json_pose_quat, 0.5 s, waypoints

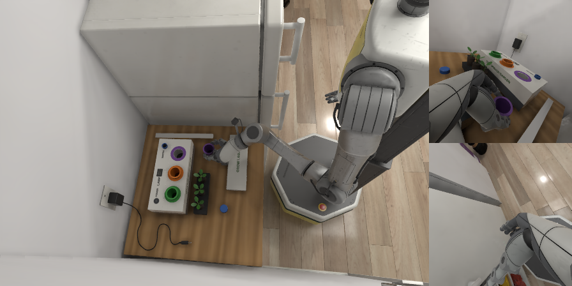R 118 -189 803, 81 51 -29, 8 -58 -81, 104, tips 9 -10 133, 25 112 135, 7 113 135, -11 113 131. L 514 314 934, 79 -6 -62, -6 -100 2, 28, tips 13 -18 134, 16 -78 136, 7 -47 72, -11 -44 64. Base. Camera 182 645 2046, 27 -30 -92, -90 -41 -13
{"right": {"position": [0.118, -0.189, 0.803], "rotation": [0.422, -0.782, 0.180, -0.422], "gripper": 0.104, "thumb": [0.009, -0.010, 0.133], "index": [0.025, 0.112, 0.135], "middle": [0.007, 0.113, 0.135], "ring": [-0.011, 0.113, 0.131]}, "left": {"position": [0.514, 0.314, 0.934], "rotation": [0.024, 0.898, -0.023, 0.438], "gripper": 0.028, "thumb": [0.013, -0.018, 0.134], "index": [0.016, -0.078, 0.136], "middle": [0.007, -0.047, 0.072], "ring": [-0.011, -0.044, 0.064]}, "base": [0.000, 0.000, 0.000]}

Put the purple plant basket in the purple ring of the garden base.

{"left": {"position": [0.530, 0.327, 1.022], "rotation": [0.010, 0.899, 0.008, 0.438], "gripper": 0.013, "thumb": [0.014, -0.030, 0.132], "index": [0.018, -0.066, 0.133], "middle": [0.007, -0.048, 0.068], "ring": [-0.011, -0.046, 0.061]}, "base": [0.000, 0.000, -0.001]}
